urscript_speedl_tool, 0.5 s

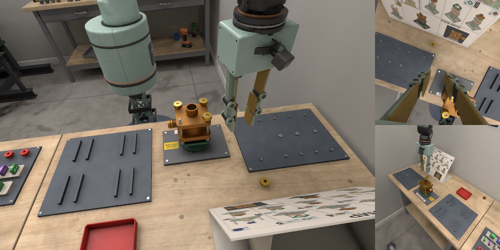R 113 382 395, -1 100 2, -94 -1 -34, 44. Camera 563, -5 71 70, 100 7 0

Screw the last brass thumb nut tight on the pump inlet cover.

speedl(in_tool([0.174, -0.059, 0.150, 0.00, 0.00, -0.50]), a=5)
rq_move(191)
